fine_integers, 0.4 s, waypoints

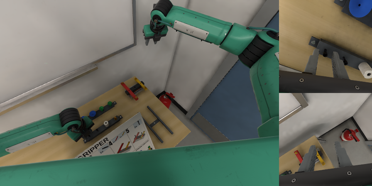R 755 -136 325, 42 7 -90, 17 -99 0, 40. L 361 249 51, -1 -1 -100, 73 -68 0, 28. Base. Camera 128 -6 742, 57 -6 -82, -10 -99 0
75460,-13630,32490,-30184,-2573,-6833,3978,36074,24918,5123,28785,12495,-111,2791,0,0,0

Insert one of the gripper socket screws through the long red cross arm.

75474,-13626,32479,-30177,-2570,-6831,3978,36077,24971,5127,28784,12493,-128,0,-3,-4,-4
